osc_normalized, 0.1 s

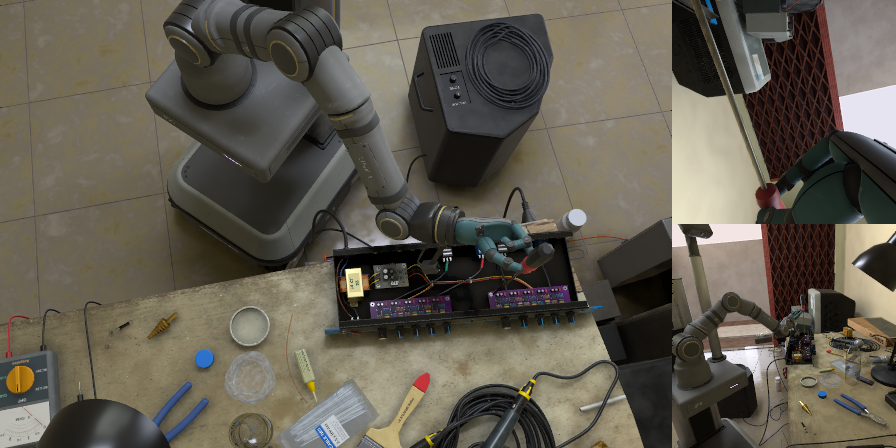R 125 658 917, 39 77 50, -88 47 -3, 6, tips 13 25 104, 13 50 106, 6 38 53. Camera 464 552 1806, -25 -17 -95, -56 83 0

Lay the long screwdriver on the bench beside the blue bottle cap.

[0.000, 0.000, 0.000, 0.000, 0.000, 0.000, 1.00, 0.000, 0.000, 0.000, 0.000, 0.000, 0.000, 0.000, 0.000, 0.000]
